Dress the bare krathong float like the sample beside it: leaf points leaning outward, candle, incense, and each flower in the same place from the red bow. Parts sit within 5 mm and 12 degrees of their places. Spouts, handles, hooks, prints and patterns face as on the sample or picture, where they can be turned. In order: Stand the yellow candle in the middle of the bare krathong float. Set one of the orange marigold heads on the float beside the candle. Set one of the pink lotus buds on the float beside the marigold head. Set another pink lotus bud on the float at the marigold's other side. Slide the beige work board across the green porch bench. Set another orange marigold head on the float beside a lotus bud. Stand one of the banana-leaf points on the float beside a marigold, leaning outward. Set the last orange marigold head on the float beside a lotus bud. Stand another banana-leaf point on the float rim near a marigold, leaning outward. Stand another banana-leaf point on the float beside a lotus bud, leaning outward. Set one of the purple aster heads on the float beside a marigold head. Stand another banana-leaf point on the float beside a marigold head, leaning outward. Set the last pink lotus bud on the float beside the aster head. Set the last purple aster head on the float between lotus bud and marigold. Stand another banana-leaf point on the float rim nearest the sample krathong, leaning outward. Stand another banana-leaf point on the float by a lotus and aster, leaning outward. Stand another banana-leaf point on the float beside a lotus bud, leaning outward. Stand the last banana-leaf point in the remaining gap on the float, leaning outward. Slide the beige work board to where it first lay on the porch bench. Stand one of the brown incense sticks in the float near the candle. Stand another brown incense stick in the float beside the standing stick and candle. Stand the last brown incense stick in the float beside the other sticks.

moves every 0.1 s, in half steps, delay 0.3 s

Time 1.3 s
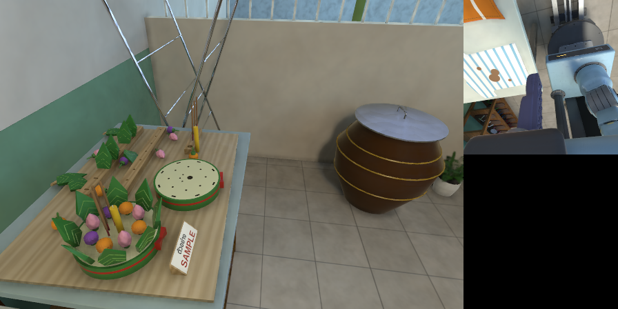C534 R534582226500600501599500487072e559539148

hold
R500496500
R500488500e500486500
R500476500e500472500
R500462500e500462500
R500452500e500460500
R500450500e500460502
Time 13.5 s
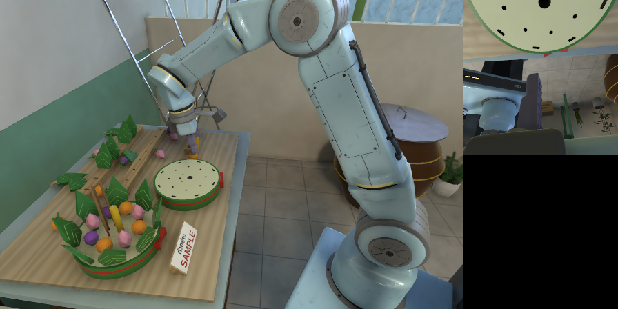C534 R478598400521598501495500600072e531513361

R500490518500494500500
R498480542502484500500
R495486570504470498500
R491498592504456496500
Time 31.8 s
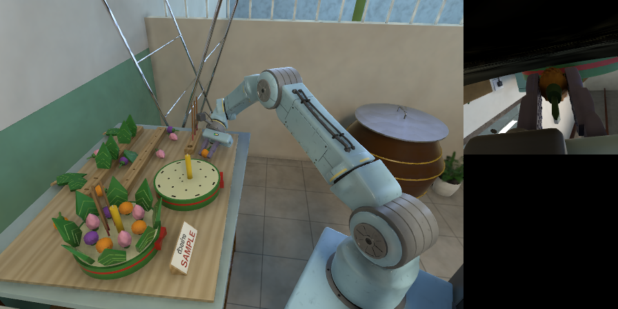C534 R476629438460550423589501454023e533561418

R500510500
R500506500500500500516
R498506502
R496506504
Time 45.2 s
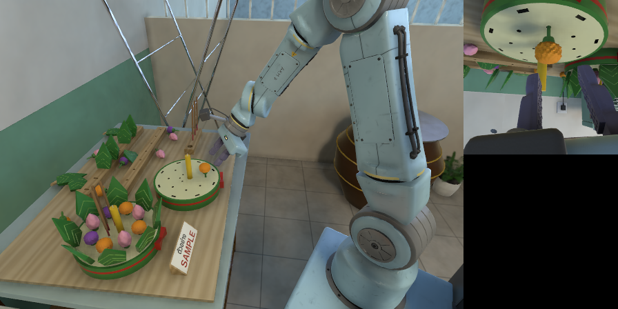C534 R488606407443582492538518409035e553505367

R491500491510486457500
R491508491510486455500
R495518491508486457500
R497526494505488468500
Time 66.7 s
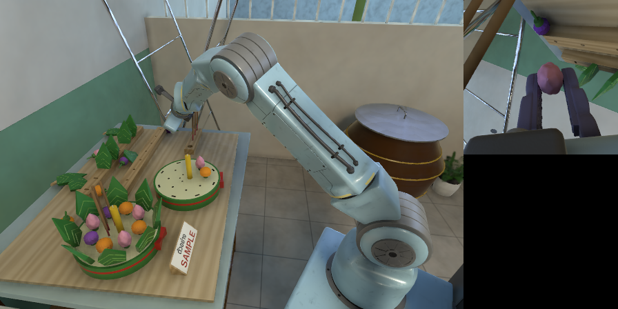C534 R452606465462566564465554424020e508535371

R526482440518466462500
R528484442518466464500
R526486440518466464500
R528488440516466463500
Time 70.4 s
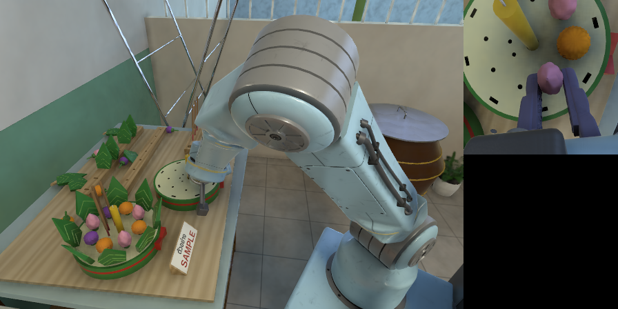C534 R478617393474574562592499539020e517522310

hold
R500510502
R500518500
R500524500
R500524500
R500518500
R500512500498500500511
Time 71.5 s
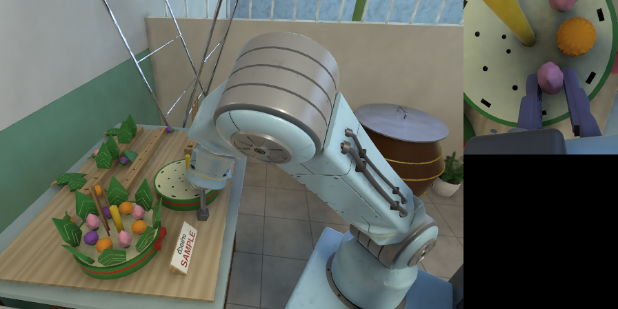C534 R478621393474574562592500539022e513525310

hold
hold
hold
hold
R498500500
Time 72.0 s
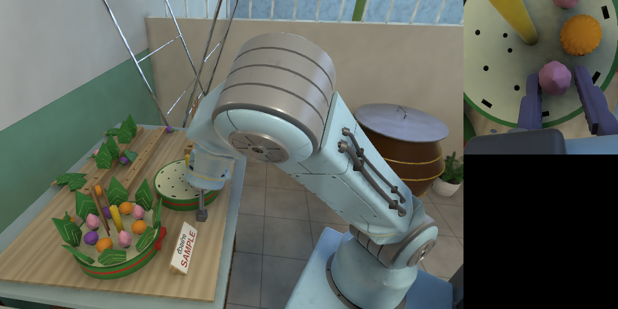C534 R477622393474574562592500539031e513525310

R498496496
R504484484
R511468473
R507450471498496496500
R497438474495490487500
R471438487492482479500e563440558
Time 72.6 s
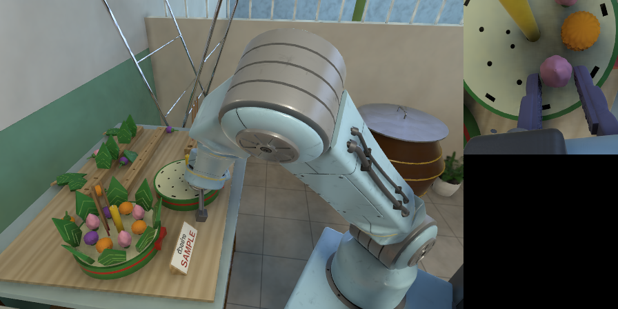C534 R477620391474574562592500539031e515524309

R445446503488474475529e543450597
R430460517487472473500e509476595
R424476521486472475500e480500578
R421492522486470477500e463516573
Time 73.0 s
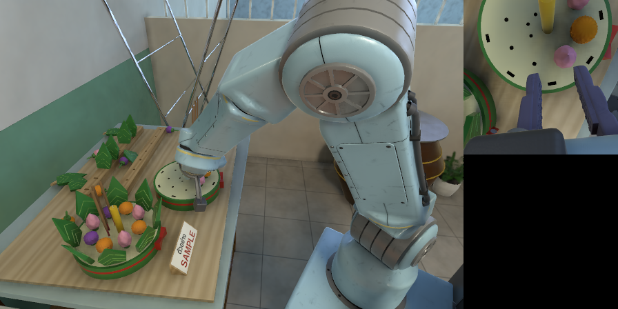C534 R474607386477580556587491549031e528514312

R421500526484468476500e453526574
R419506530482468478500
R414512532482466478500
R412518532482464478500
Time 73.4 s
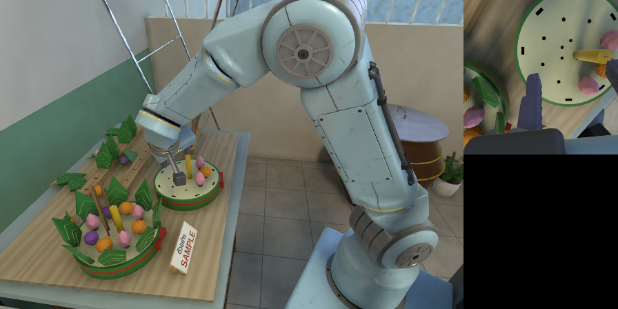C534 R457602391483589543571482568060e525512330

R415526530482464480500
R421530530481464484500
R429532529481466486500
R437534524483470488500
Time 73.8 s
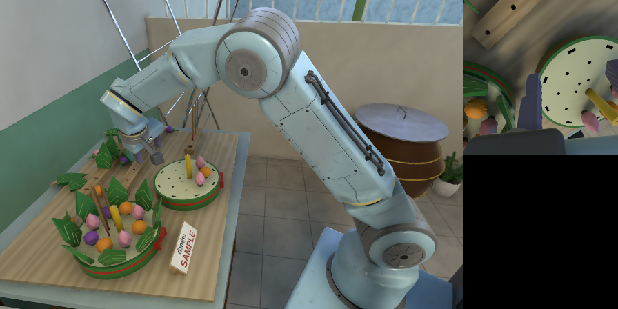C534 R439605398490596526548482586060e512523347

R444538521485472490500
R454542518487474493500
R462546516487476493500
R471548513488480495500
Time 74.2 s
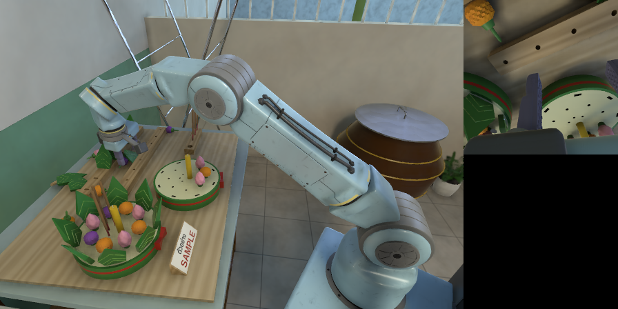C534 R423612404496599511524490596060e499541362

R485546509492488497500
R496532504
R498514500
R498502500
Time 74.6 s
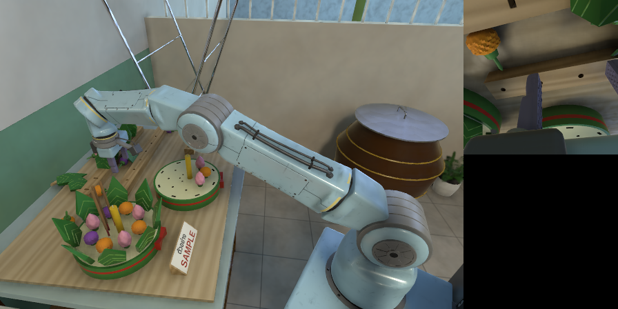C534 R416622407500600502508498600060e490563371

hold
hold
R502514500
R502530498
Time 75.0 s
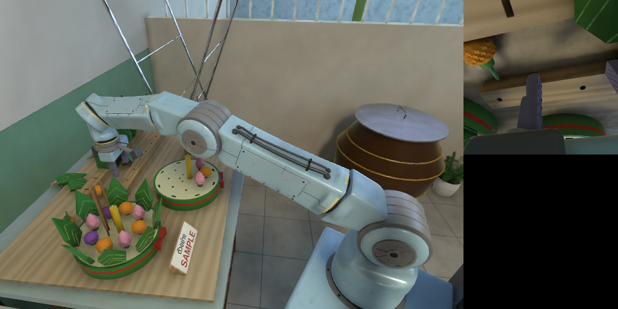C534 R416625407500600501507499600060e489567372

R502536498
R502530500
R502518502
R502506500
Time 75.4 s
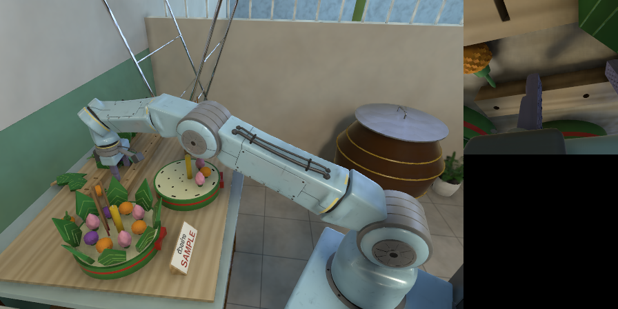C534 R416630407500600501507499600060e489567372

R504500498
hold
R504500500
R506500499
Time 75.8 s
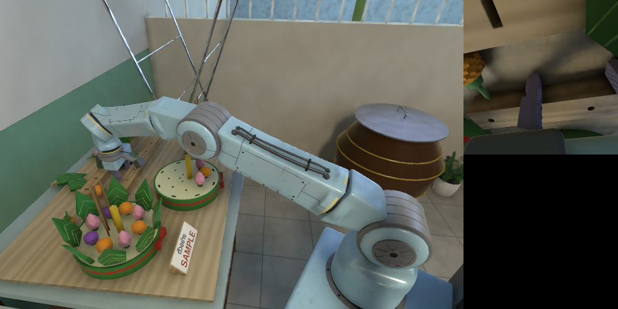C534 R417633407500600501507499600060e489567372

R508500499
R506500499
R510500497
R514500497
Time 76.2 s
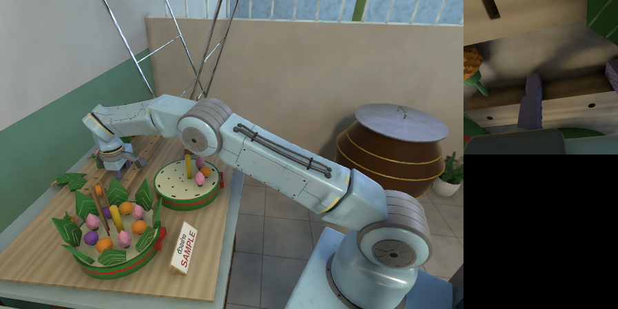C534 R418633407500600501507499600060e490565372

R517500496
R516500498
R514502499
R518502500
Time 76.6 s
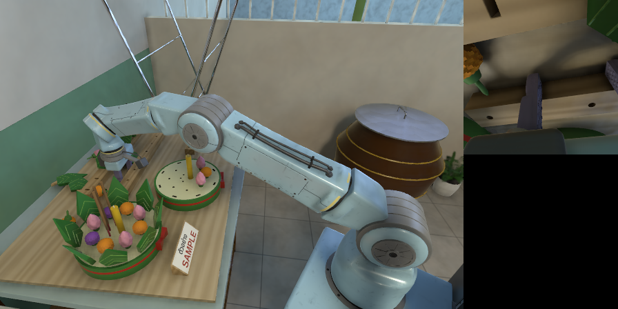C534 R419633406500600501507499600060e490563372

R518502500
R516502500
R514502499
R516502500
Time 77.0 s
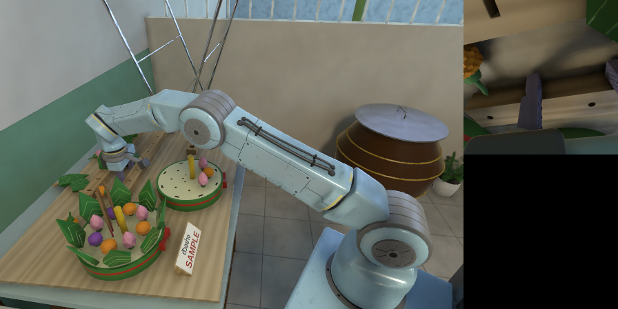C534 R420633406499600501507499600060e491560371

hold
hold
hold
hold
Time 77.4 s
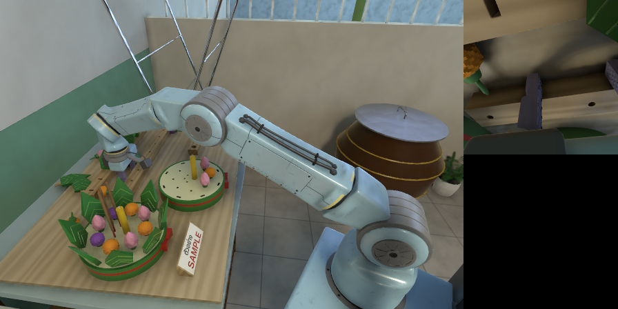C534 R421633406499600501507499600060e492559371

R510502499
hold
hold
R512502499
hold
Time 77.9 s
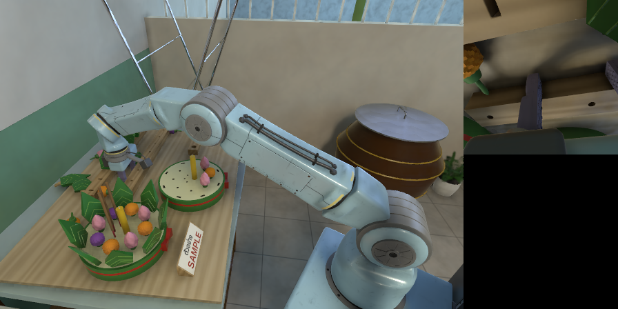C534 R421633406499600501507499600060e492558371

R514502499
R516502500
R516502498
R516504500
R514504499
R518504498498502498500
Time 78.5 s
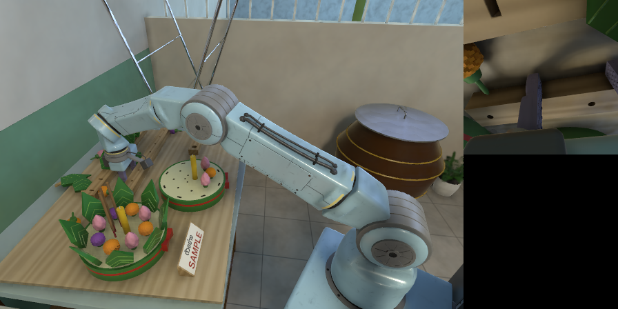C534 R422633406499600501507499600060e493557371

R520504498
R518504500
R514504499
R516502498
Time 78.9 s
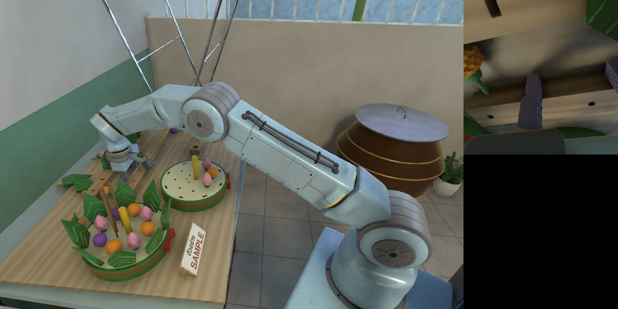C534 R423632405499600501507499600060e493556371

R520504496
R522504496
R518504498
R518502498
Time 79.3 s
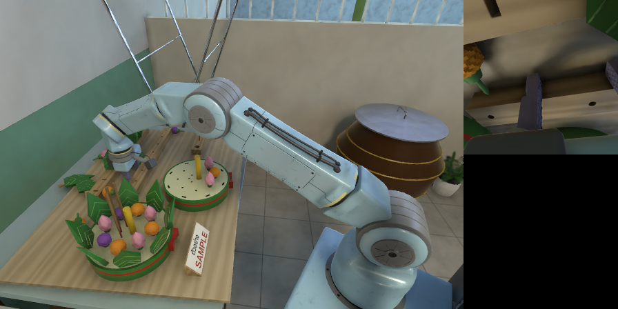C534 R425633405499600501507499600060e494554371

R520502498
R520502496
R522502496500502498500
R524502496
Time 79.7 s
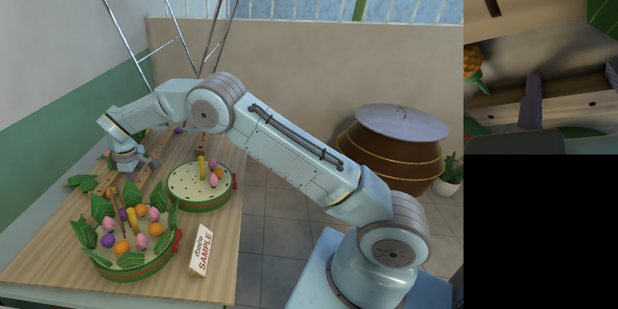C534 R428633405499600501507499600060e496551370

R526504497
R524504498
R526504497
R528504497
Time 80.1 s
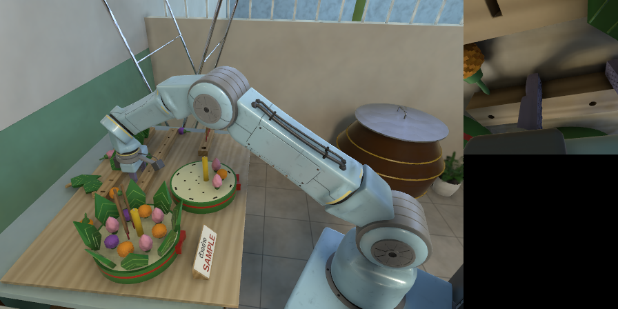C534 R431633404500600501508499600060e497548370

R530504497
R528504499
R524504498
R522504498500502498500
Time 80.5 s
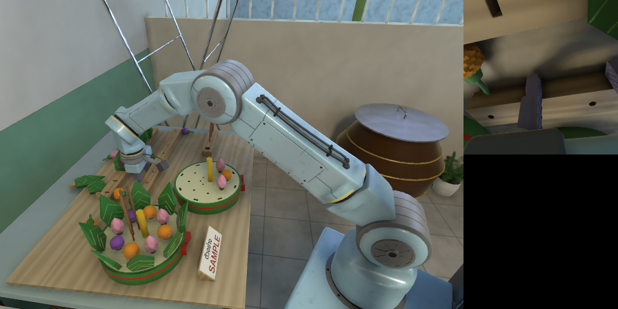C534 R434633404499600501508499600060e499545370

R520504500
R516504500
hold
hold
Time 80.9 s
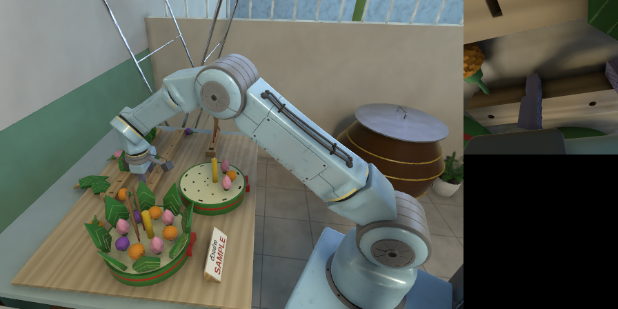C534 R437632403499600501509499600060e501542369

hold
R510504499
hold
hold
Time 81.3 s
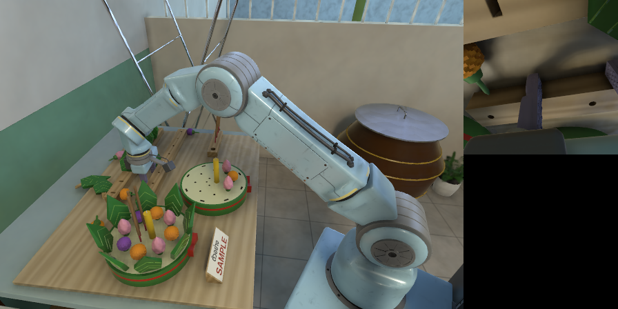C534 R438633403499600501509499600060e501541369

R512504499
hold
R514504499
R516504500
R518504498498502498500
R520504498
R516504500
R514504499
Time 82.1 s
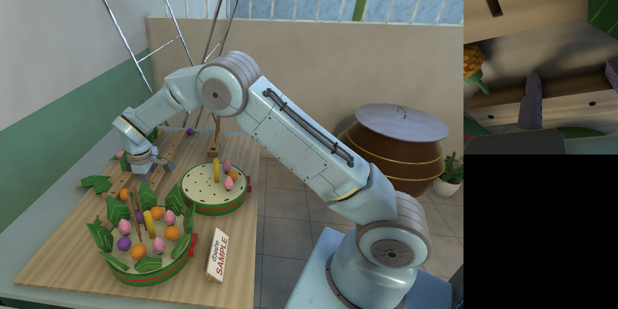C534 R439632403499600501509499600060e502541369

R514504499
R516504498
R520504498
R522504496
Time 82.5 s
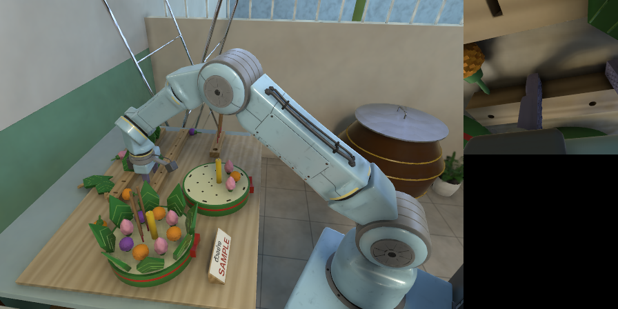C534 R440632403499600501509499600060e502540369

R520504498
R518504498
R518504498
R518504498
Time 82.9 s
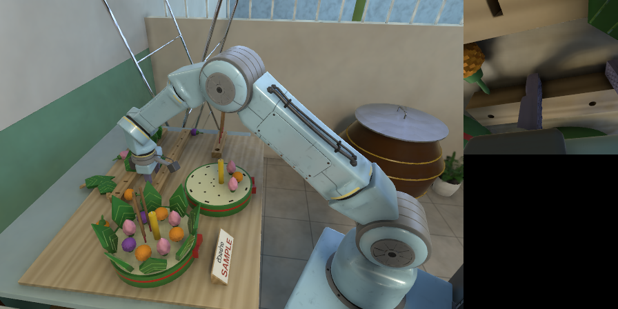C534 R442632403499600501510499600060e503539369

R522504496
R526504497
R522504498
R522504498
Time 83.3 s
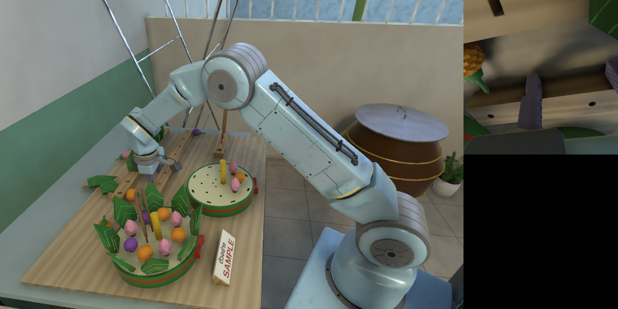C534 R444632403499600501509499600060e504538369

R524504496
R522504496
R523504494
R524504496500502498500
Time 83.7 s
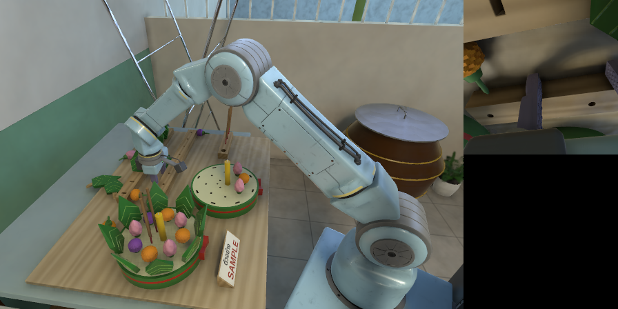C534 R447632402499600501509499600060e506536369

R526504499
R526504501
R528504503
R530504501498502498500
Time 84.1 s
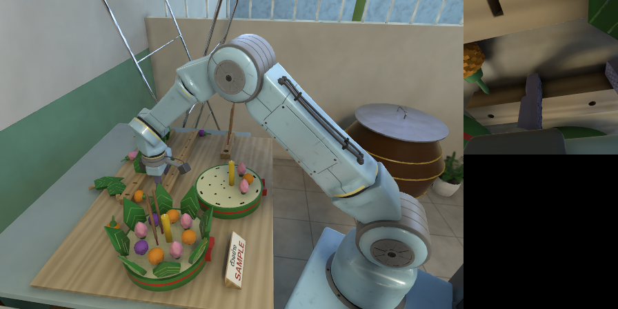C534 R450632401499600501510499600060e507534368

R528504497
R527504495
R527502495
R531504495
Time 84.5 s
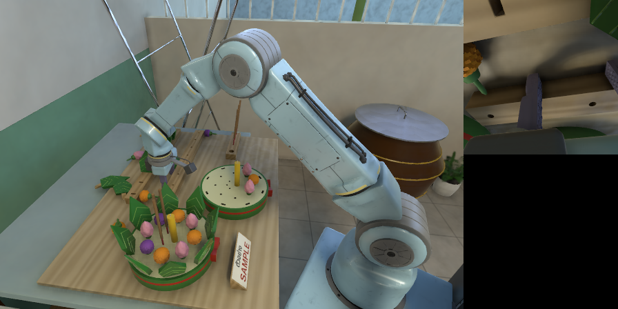C534 R454633402500600501511499599060e509532368

R531502495
R533502495
R532502497500502498500
R532502497
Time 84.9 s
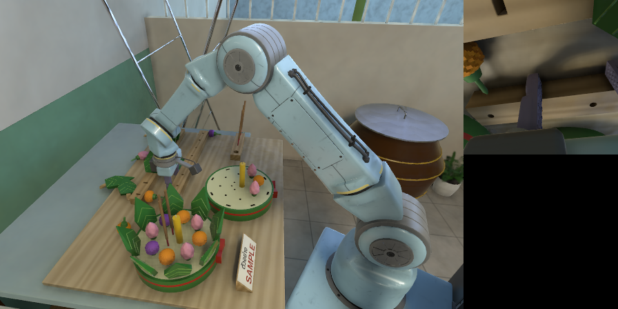C534 R457633401499600501511499599060e511530368

R530502497
R526502499
R524502498
R522504498
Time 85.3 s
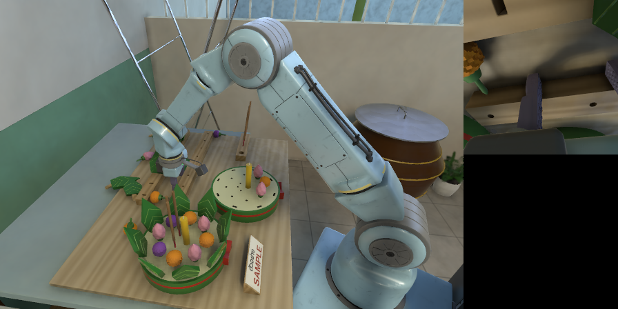C534 R462633400499600501511499599060e514527368

R520504498
hold
hold
R502504498
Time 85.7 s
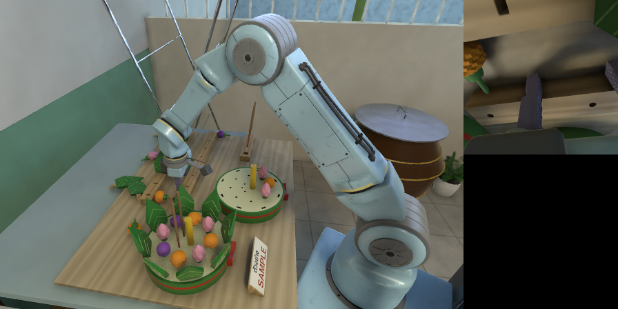C534 R464633400499600501511499599060e515526368

R494504499
R492502501
R494500501
hold
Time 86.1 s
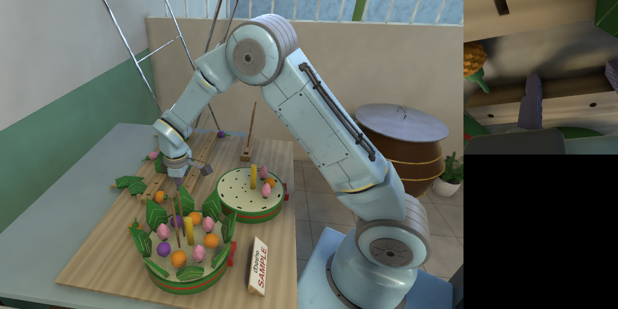C534 R464633400500600501512499599060e515526368

hold
hold
hold
hold
hold
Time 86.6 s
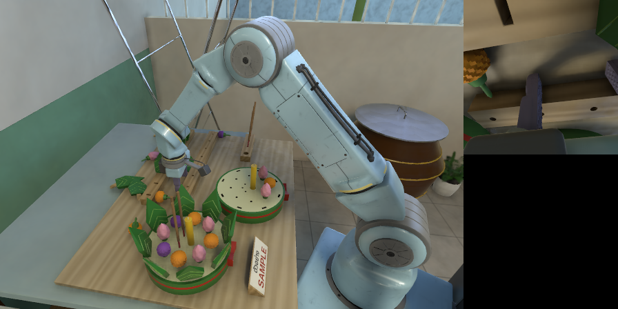C534 R463633400500600501511499599060e514527368

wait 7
R500476500
R500454500500502500500
R500456498500514500500
R498474498498528500500
R494484497500540498500
R494490497500550498500
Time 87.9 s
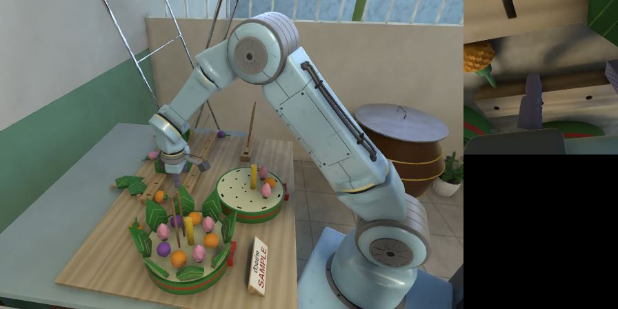C534 R463628400500600501512499599060e516524367

R492496495500554498500e482504474
R494496497500554498500
R494496495500554498500
R494496497500554498500
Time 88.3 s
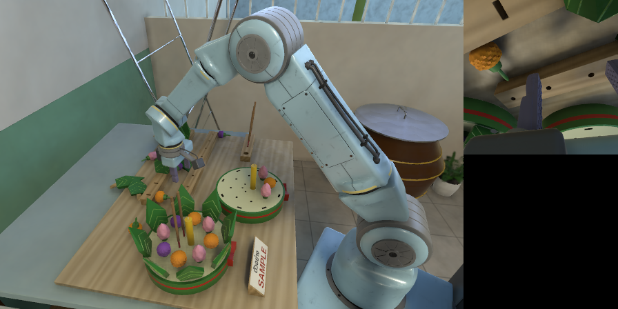C534 R462623399501600501540499592060e516523363

R492496495502554496500
R492498495502554496500
R494498495502554498500
R494498497500554498500
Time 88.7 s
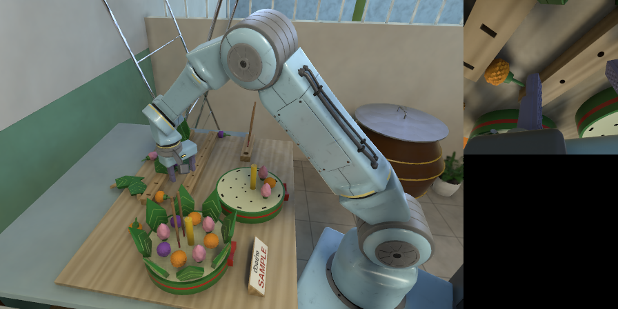C534 R461623399502600500574498568060e513524358

R492498497502554498500
R492498497502554496500
R494498495502552496500
R494498495502554498479
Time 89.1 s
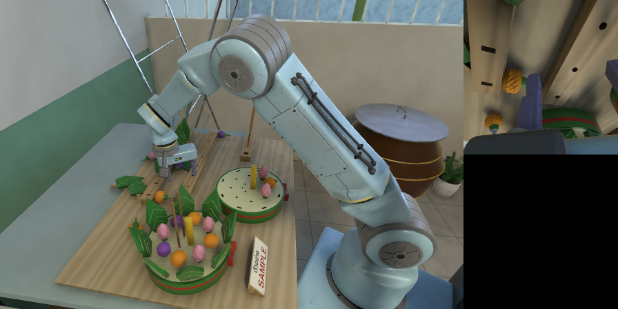C534 R460622398504600500595496532060e509526354

R492498495502554498500
R492500497504554496500
R492500497504554496500
R492498495504552498500
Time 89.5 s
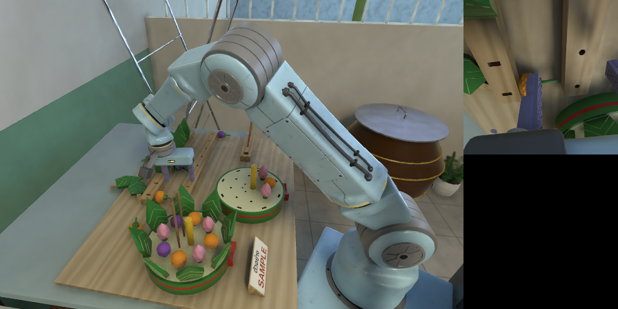C534 R458621397506600500599494491060e506528349

R494498495504554498500
R494500495504554496500
R492500495504554498500
R492500497504554498500
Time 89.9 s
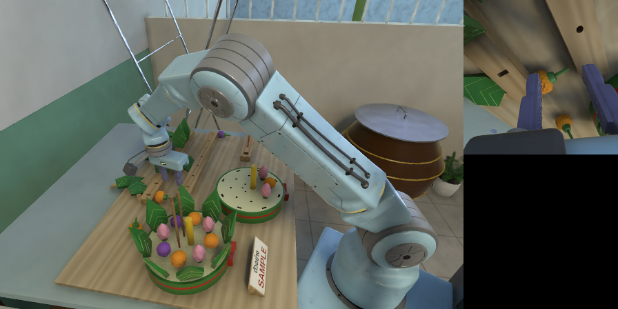C534 R457621396508600500587493452039e503531345

R492500497504554496500e480524476
R494502497504552496500
R492502495504552498500
R494502495506554499500
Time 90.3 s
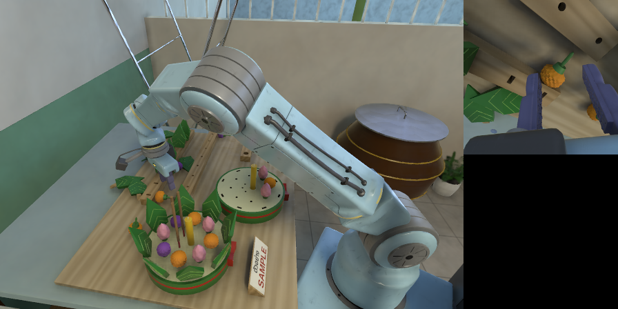C534 R455621395509600499560494420039e499535340

R494504495506554497500
R494506495506550497500
R494510495504540498500
R496516496502528498500
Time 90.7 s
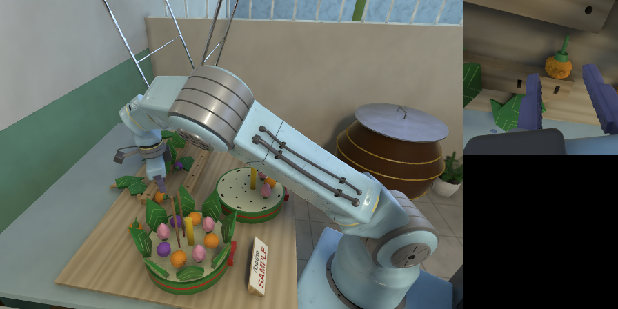C534 R454621394511599499523497403039e495540335

R498512498502514498500
hold
hold
hold
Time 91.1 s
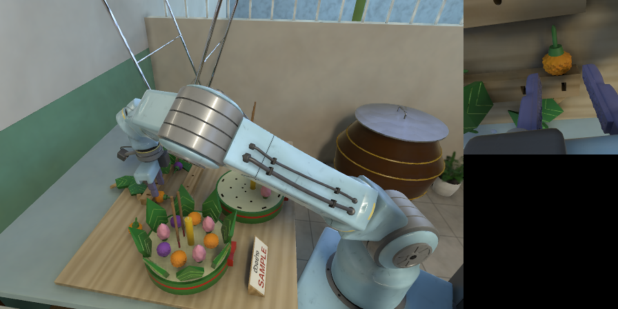C534 R452623393512599499492500400039e492545332

R504518500500502502500
R506534499500504502500
R506540499
R504534496
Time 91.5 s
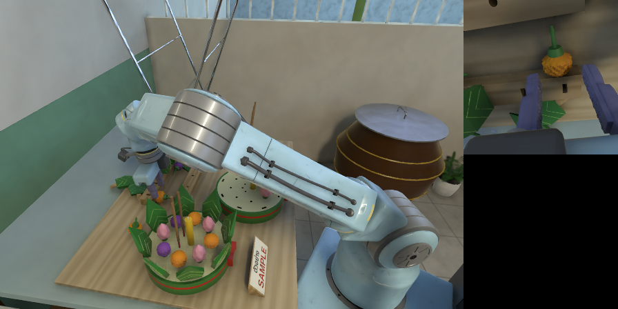C534 R452624393513599499490500400039e492545332

R502522496
R501508494
R500500496
hold
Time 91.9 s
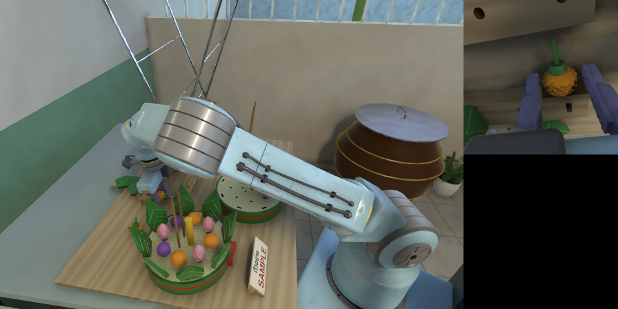C534 R454631393512599499489500401039e490548331

R500500500500500500481
hold
hold
hold
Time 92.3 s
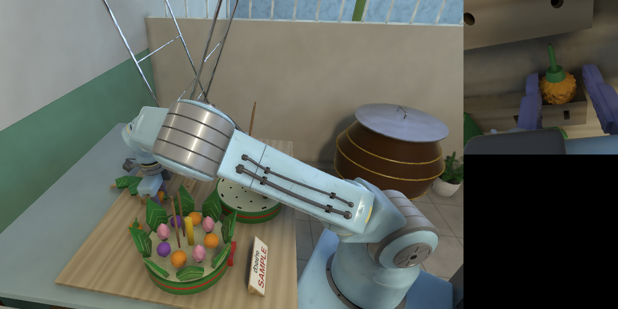C534 R454632392512599499489500401039e490549331

hold
hold
hold
hold
